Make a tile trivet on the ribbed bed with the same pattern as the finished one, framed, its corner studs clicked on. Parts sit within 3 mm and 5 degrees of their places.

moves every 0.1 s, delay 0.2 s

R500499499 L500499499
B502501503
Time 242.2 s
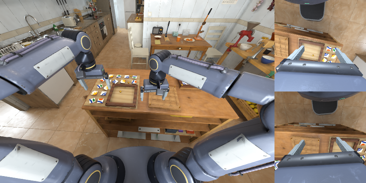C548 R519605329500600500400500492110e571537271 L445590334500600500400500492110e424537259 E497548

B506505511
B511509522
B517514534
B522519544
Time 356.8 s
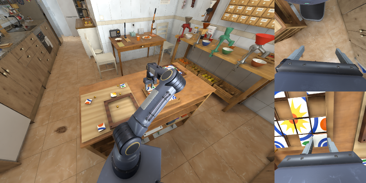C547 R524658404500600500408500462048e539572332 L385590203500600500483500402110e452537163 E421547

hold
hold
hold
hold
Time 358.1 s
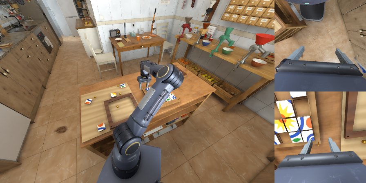C547 R508650400500600500407500464056e533565330 L385590203500600500483500402110e452537163 E421547

R440499484500506500500e473489508
R441499485500506500500e473492510
R440499485500506501500
R439499485500507501500
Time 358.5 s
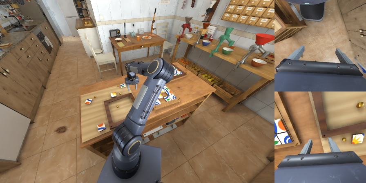C547 R483650393501600500404501473056e523559333 L385590203500600500483500402110e452537163 E421547

R441499485500507500500
R441499484500506500500
R441499484500506501500
R442499485500506501500
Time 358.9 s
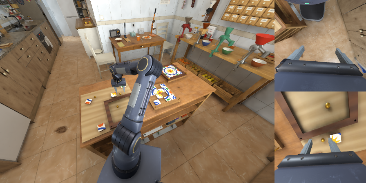C547 R456650386501600500402501482056e511558338 L385590203500600500483500402110e452537163 E421547

R440499485500506500500
R439499485500506500500
R439499484500506501500
R440499484500507501500
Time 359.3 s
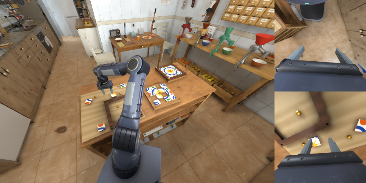C547 R431650379501600500400501491056e499563347 L385590203500600500483500402110e452537163 E421547

R440499484500507500500e457524516
R441503485501506500500e456534518
R446509486501505501500e458535514
R462515489500505501500e468530509
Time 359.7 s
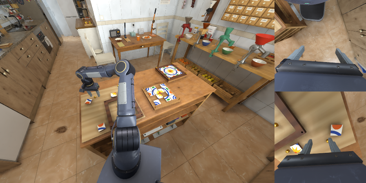C547 R405651373501600500400501501056e481572354 L385590203500600500483500402110e452537163 E421547

R477518493500504501500e480527508
R491512497
hold
hold
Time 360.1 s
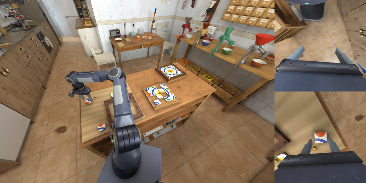C547 R391657369500600499400500508056e468586359 L385590203500600500483500402110e452537163 E421547

hold
hold
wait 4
R502507500500501500500
R502514500
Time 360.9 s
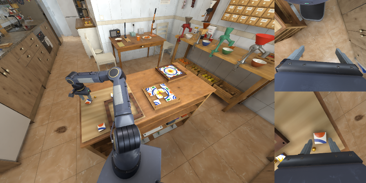C547 R390657369500600500400500507056e467587359 L385590203500600500483500402110e452537163 E421547

R502515500
R501510499
R501505499
hold
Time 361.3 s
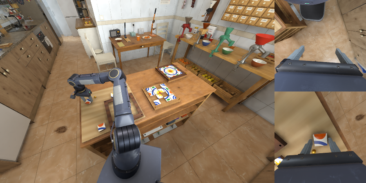C547 R391663369500600500400500508056e467589360 L385590203500600500483500402110e452537163 E421547

hold
R500499499500500500483
hold
hold
R501498499
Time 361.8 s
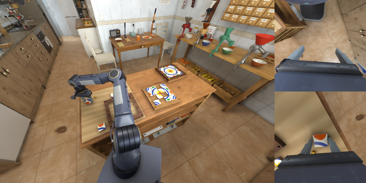C547 R391664369500600500400500508056e467590360 L385590203500600500483500402110e452537163 E421547

hold
hold
hold
hold
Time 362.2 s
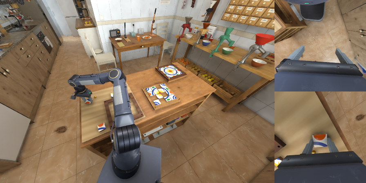C547 R391664369500600500400500508048e467590360 L385590203500600500483500402110e452537163 E421547

R502481499
R507464499
R523458499501499500500
R541465499500497500500
R555478500500496500500
